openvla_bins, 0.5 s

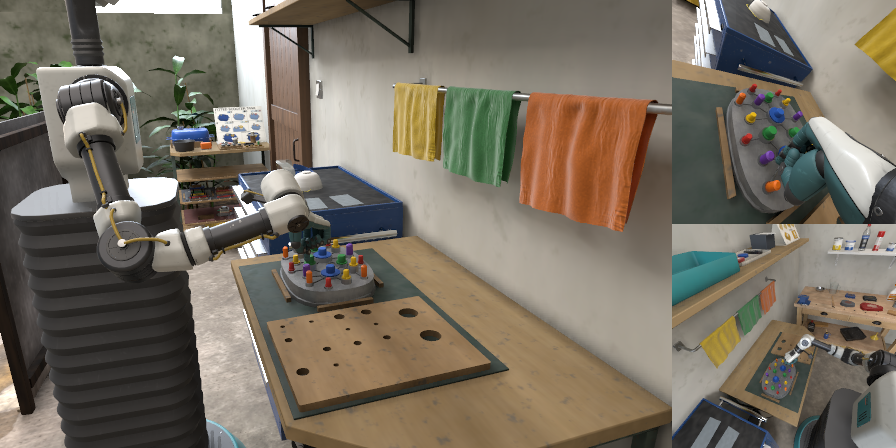R -68 77 1168, 5 93 37, 44 -35 83, 0, tips 21 44 80, 17 48 125, 6 44 75, -10 40 66, -22 39 60. Base. Camera 535, -2 -95 -31

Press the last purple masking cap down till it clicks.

127 137 139 128 128 128 0 128 128 128 128 127 128 128 128 128 128 128 128 128 128 128 128 128 128
